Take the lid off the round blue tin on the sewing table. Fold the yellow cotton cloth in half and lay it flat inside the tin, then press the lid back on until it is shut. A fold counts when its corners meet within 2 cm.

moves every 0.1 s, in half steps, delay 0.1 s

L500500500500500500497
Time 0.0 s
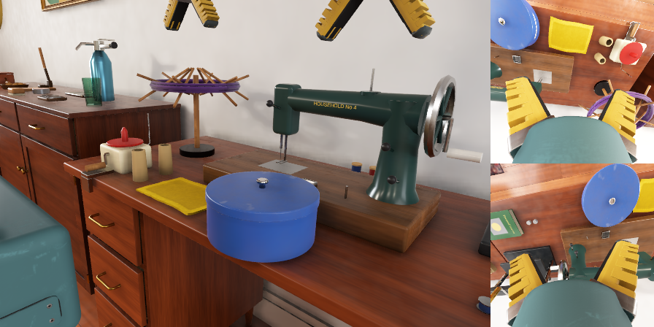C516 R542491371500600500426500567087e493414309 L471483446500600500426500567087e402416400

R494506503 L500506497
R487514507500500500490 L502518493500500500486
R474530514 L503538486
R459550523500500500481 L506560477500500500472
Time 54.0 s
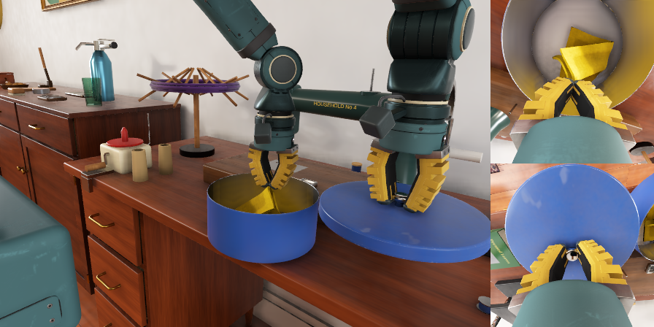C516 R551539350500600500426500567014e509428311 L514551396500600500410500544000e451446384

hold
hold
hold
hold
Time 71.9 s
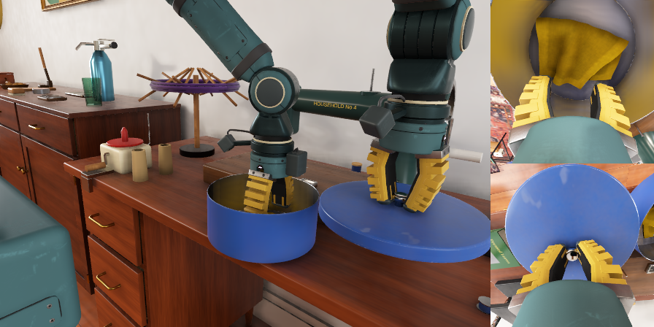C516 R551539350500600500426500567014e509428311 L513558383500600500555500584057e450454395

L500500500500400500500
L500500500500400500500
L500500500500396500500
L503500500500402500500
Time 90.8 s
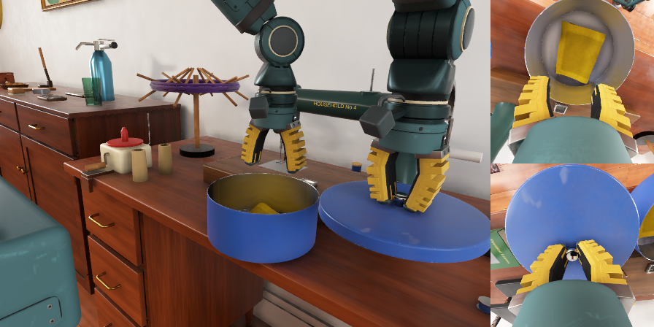C516 R551539350500600500426500567014e509428310 L514541392500600500413500550059e448440383

L505504517500466500497
L505504517500466500500
L505504517500466500500
L507504516500466500496
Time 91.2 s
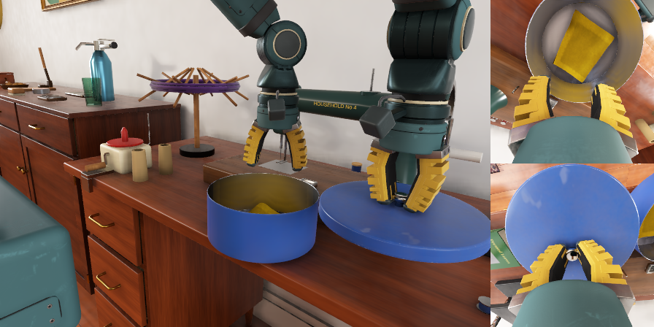C516 R551539350500600500426500567014e509428310 L515542396500600500403500525059e449442383

L505504517500464500500
L505504517500466500500
L505504517500466500497
L507504516500466500500
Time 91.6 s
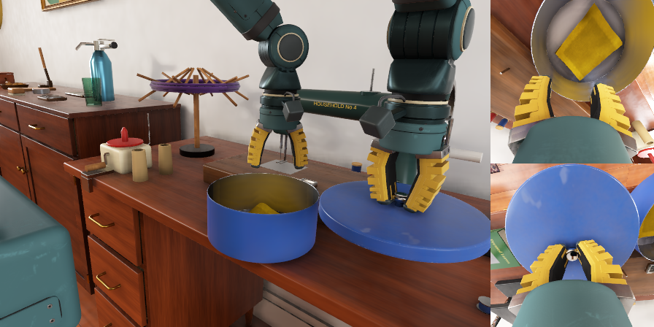C516 R551539350500600500426500567014e509428310 L516543400500600500400500499056e451444382

L507504516500466500497
L505504517500466500500
L505504517500466500497
L505504517500466500500
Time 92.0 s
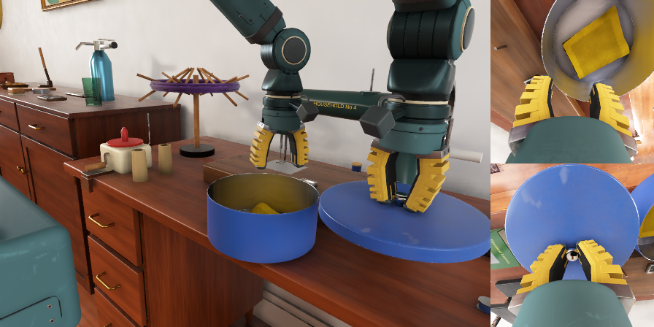C516 R551539350500600500426500567014e509428310 L518544403500600500404500474054e452446382

L505506517500468500500
L505504517501468499500
L505504514501472499500
L504502507500484500500
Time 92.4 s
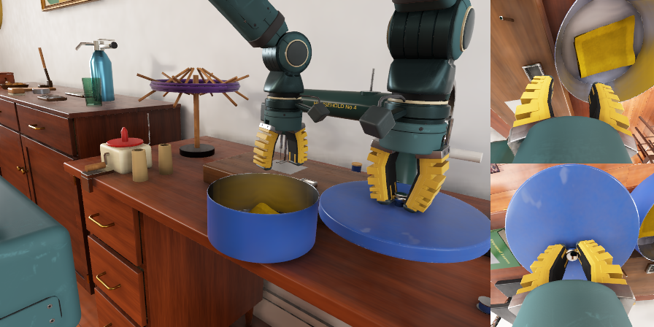C516 R551539350500600500426500567014e509428310 L519545407500600500413500450053e454448381

hold
hold
hold
L487496504
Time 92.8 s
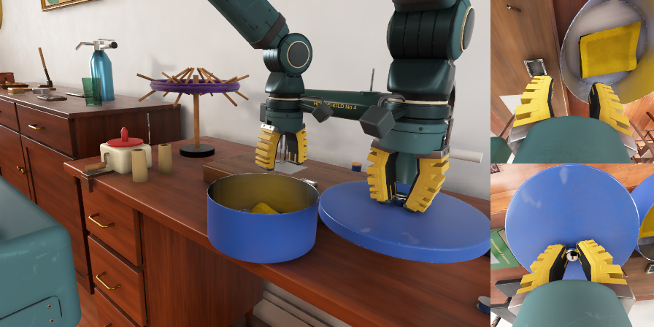C516 R551539350500600500426500567014e509428310 L519545408500600500417500444053e454449381

R499500501 L472494508500500500505
R491498508 L445490515
R481498518 L422486520500500500512
R464498535 L406482527
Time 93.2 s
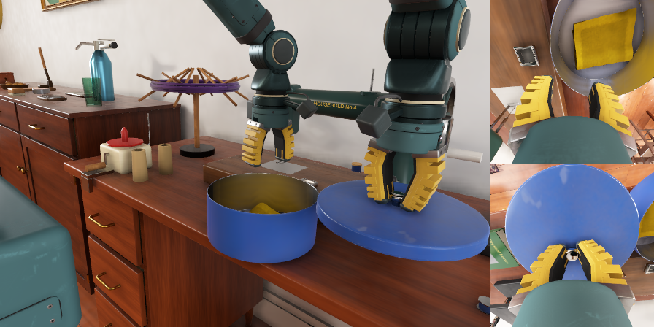C516 R550539351500600500426500567014e509428311 L511543410500600500417500444053e451444382

R447498549 L396480531500500500516
R434498561 L392478529
R430496568 L395480527501500501507
R425498572 L395480529
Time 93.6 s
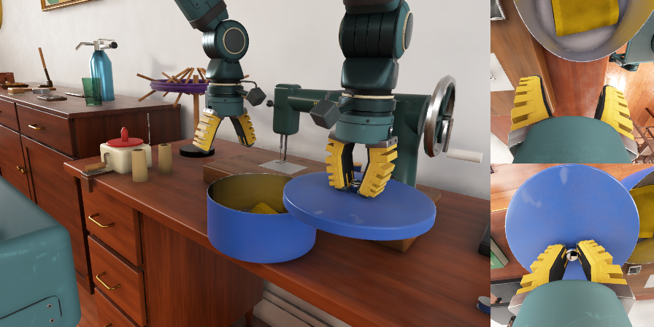C516 R538539363500600500426500567014e505426317 L489539416501600500417501444078e439431386

R425498572 L398480529499500501505
R424498571 L402482528
R425496569 L413484523
R430498565 L438488516
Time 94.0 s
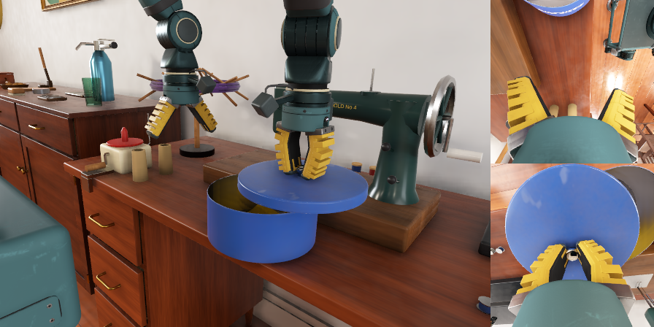C516 R521539378500600500426500567014e498425328 L467535422501600500417500444086e425422390

R440500558 L463492511
R457508542 L483498505
R476516524 L494500503
R493522510 L500500500
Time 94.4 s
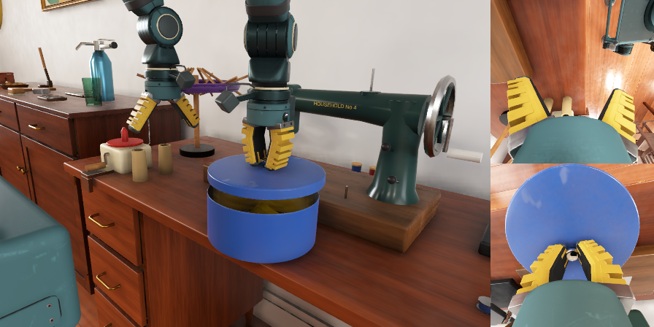C516 R510540389500600500426500567014e492426336 L460534424500600500417500444086e418419392

R500526503
R501522499
R501516499
R499514499
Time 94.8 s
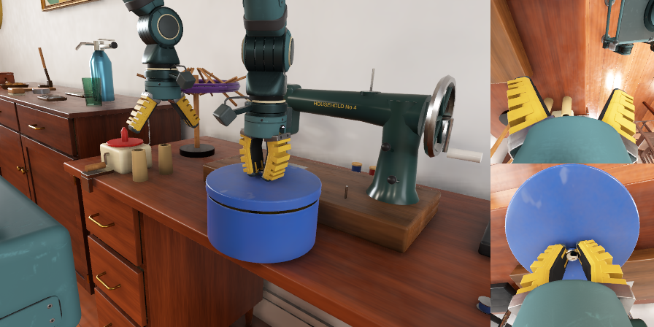C516 R510545390500600500426500567014e493429340 L460534424500600500417500444086e418419392

R500514500
R500512500
R500510500
R500506500
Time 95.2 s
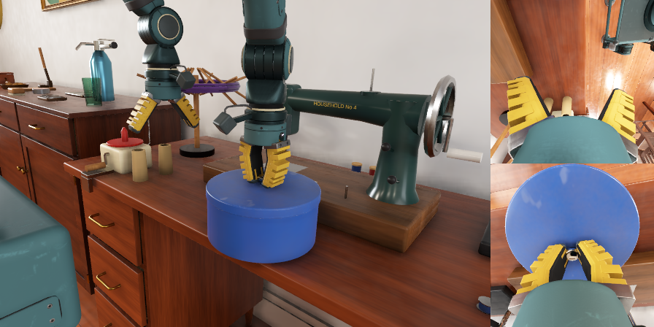C516 R510548390500600500426500567014e493431341 L460534424500600500417500444086e418419392

R500502500
hold
hold
R500504500
R500510500
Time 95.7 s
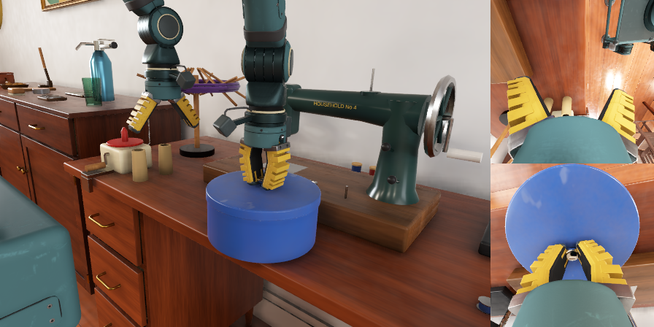C516 R510548390500600500426500567014e493431342 L460534424500600500417500444086e418419392

R500514500
R500516500
R500520500
R500524500
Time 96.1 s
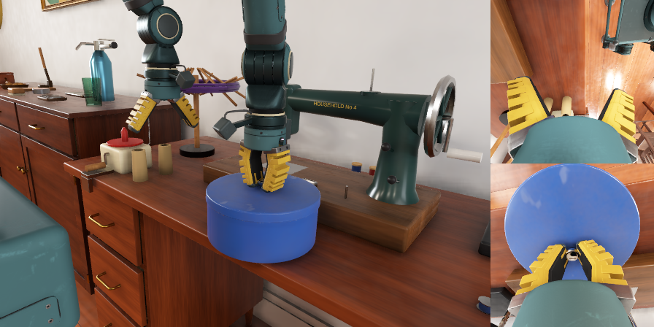C516 R510549390500600500426500567014e494432343 L460533424500600500417500444086e419419392

hold
R500524500
hold
hold
R500514500
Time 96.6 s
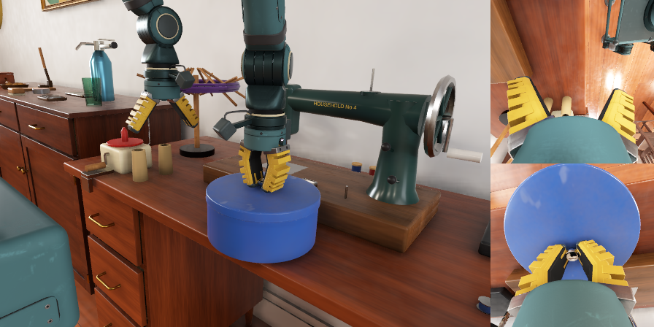C516 R510549390500600501426500567014e494432343 L460533424500600500417500444086e419419392

R499506499499500501533
hold
R499506499
hold
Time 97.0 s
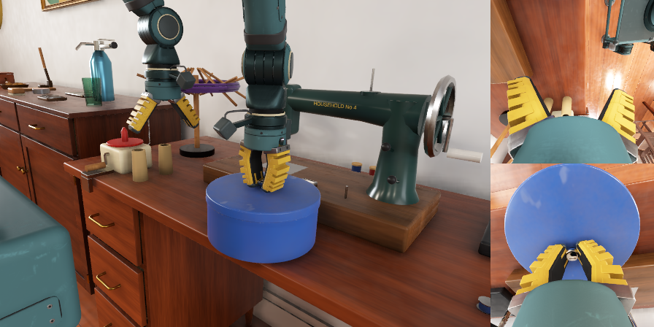C516 R510549390500600500426500567015e494432342 L460534424500600500417500444086e418419392

hold
R501506499
hold
hold
